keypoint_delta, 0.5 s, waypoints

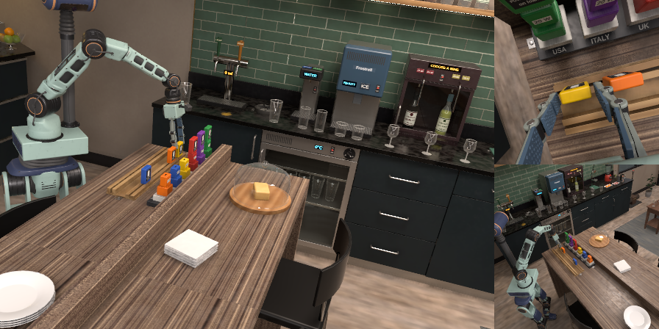R -225 756 1978, 18 98 -5, -27 0 -96, 62. Base. Camera 842, 5 39 92, 99 -12 0

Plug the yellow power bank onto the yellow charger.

R499500500494500479506500522 B500500500
